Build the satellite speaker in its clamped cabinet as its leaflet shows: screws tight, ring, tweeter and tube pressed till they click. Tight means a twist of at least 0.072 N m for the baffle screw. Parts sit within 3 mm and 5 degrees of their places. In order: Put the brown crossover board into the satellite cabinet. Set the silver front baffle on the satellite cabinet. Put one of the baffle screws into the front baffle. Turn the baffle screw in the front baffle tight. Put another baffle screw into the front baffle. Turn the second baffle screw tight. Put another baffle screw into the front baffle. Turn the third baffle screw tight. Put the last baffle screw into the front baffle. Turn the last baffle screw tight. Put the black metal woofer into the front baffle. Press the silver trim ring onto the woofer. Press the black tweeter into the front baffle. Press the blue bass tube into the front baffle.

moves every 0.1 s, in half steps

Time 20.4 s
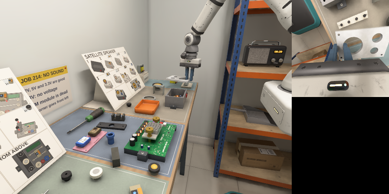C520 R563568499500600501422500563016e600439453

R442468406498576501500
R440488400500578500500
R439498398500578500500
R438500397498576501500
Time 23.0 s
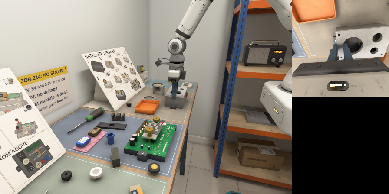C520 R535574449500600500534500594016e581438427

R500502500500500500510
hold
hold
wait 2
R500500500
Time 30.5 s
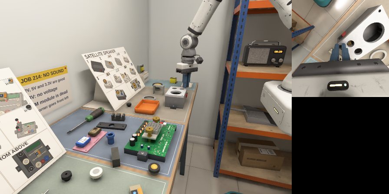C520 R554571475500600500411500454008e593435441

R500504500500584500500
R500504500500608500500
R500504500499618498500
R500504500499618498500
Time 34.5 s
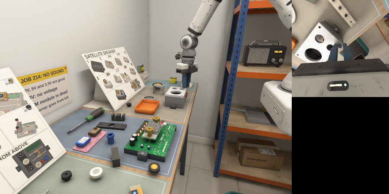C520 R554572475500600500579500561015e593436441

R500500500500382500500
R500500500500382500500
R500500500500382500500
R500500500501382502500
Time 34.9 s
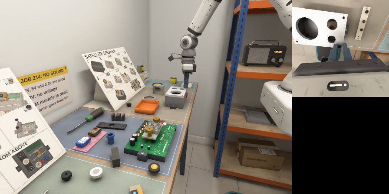C520 R554572475500600500503500600015e593436441

R500500500501382502500
R502498499502380499500
R500498500502380499500
R500500500500382500500
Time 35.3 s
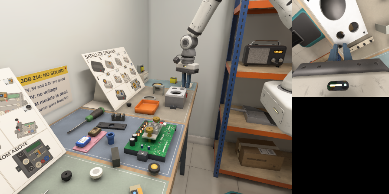C520 R554572475500600500431500572015e593436441

R500500500500382500500
R500500500500382500500
R500500500501382502500
R500500500501386502500
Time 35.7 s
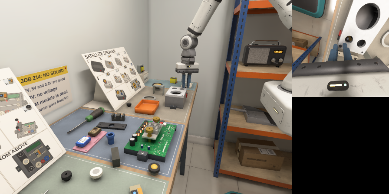C520 R554572475500600500402500482015e593436441

R502498499500406500500
R500498500500432500492
R500500500500464500500
hold
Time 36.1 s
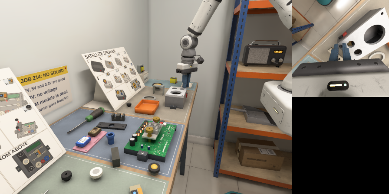C520 R554572475500600500418500443009e593436441

hold
R502500499500500500500
hold
R502500499500500500497
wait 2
R502500499500526500500
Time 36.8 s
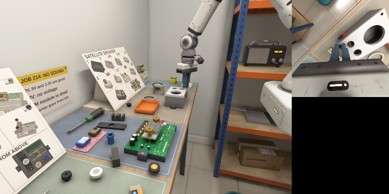C520 R554572475500600500418500443008e593435441

R502500499500554500500
R502500499499584498500
R500500500499608498500
R500500500500618500500
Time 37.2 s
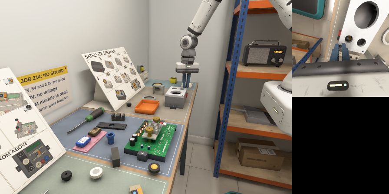C520 R554572475500600500400500509008e593436441

R500500500500618500500
R500500500500618500500
R500500500500618500500
R500500500498618501500
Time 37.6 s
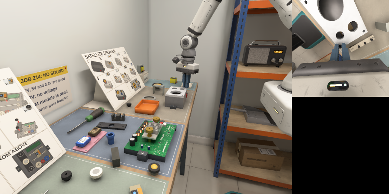C520 R554572475500600500444500583008e593435441

R500500500498620501500
R500500500500620500500
R500500500499618498500
R501500502499618498500
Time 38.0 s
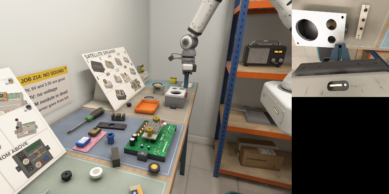C520 R554572475500600500530500596008e593436441

R501500502500618500500
R501500502500618500500
R501500502500620500500
R501500502500620500500
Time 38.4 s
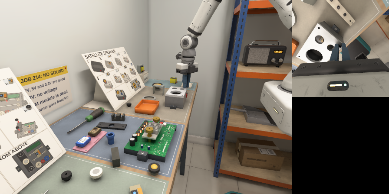C520 R554572475500600500593500537008e593436441

R501500502500618500500
R501500502500618500500
R501500502500618500500
R501500502500618500500
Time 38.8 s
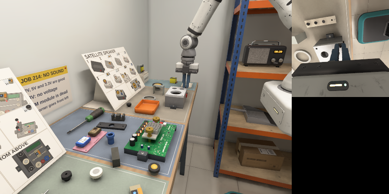C520 R554572475500600500587500451008e593436441

R501500502500618500500
R501500502500620500500
R501500502500620500500
R501500502499618498500
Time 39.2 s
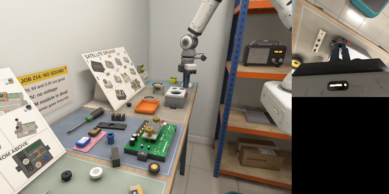C520 R554572475500600500516500401008e593436441

R503500501499614498500
R503500501500594500500
R503500501500564500507
R503500501500512500500
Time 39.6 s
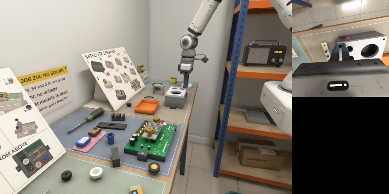C520 R554572475500600500459500409008e593436441

R503500501502460499500
R501500502502418499500
R499500498500394500500
R499500498500384500500
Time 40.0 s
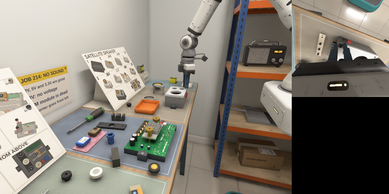C520 R554572475500600500521500402015e593436441

R500500500500382500500
R500500500500380500500
R500500500500382500500
R500500500500382500500
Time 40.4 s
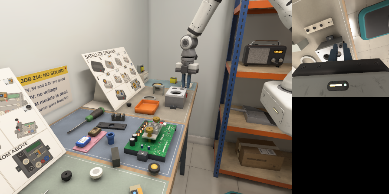C520 R554572475500600500589500455015e593436441

R500498500500382500500
R500498500500382500500
R502500499500382500500
R502500499500380500500
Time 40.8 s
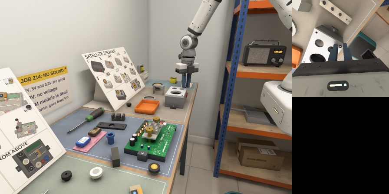C520 R554572475500600500591500541015e593436441

R500500500500380500500
R500500500500382500500
R500500500500382500500
R500500500500382500500
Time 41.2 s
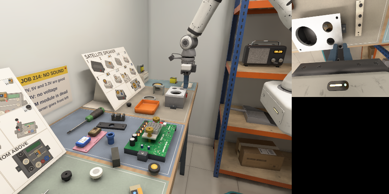C520 R554572475500600500525500597015e593436441

R500498500500382500500
R500498500500382500500
R500500500500382500500
R500500500501380502500
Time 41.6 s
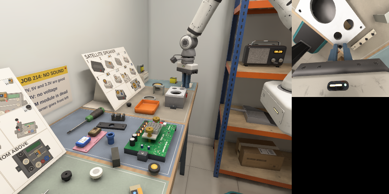C520 R554572475500600500440500580015e593436441

R500500500501380502500
R503500501500382500500
R501500502500382500500
R500500500500382500500
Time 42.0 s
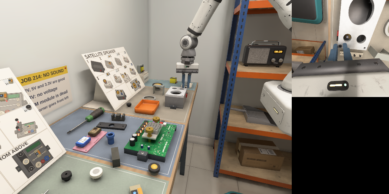C520 R554572475500600500400500504015e593436441

R502500499500386500500
R502498499501406502500
R500498500501432502492
R500500500500464500500
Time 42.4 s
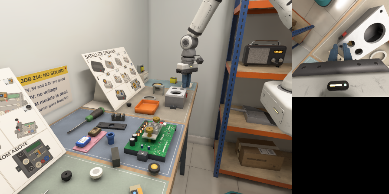C520 R554572475500600500417500445014e593436441

R500500500500488500500
R500500500
hold
hold
R501500502500502500497
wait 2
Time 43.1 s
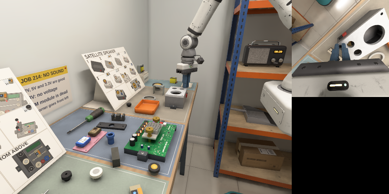C520 R554572475500600500418500443008e593436441

R501500502500524500500
R501500502500554500500
R501500502500584500500
R501500502499606498500
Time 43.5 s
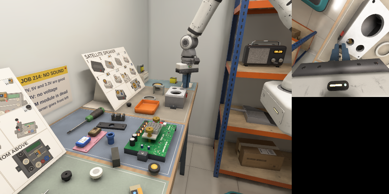C520 R554572475499600500403499476008e593436441

R501500502499618498500
R501500502502620499500
R501500502502620499500
R501500502500620500500
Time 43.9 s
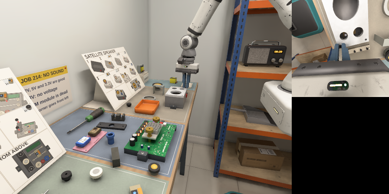C520 R554572475500600500414500550008e593436441

R501500502500620500500
R501500502499620498500
R501500502499620498500
R501500502500618500500
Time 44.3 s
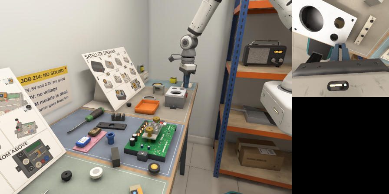C520 R554572475500600500497500600008e593436441

R501500502500618500500
R501500502500620500500
R501500502500620500500
R501500502500618500500
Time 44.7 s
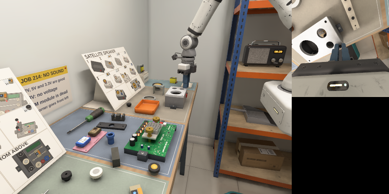C520 R554572475500600500576500565008e593436441

R501500502500618500500
R501500502500618500500
R501500502499618498500
R501500502499620498500
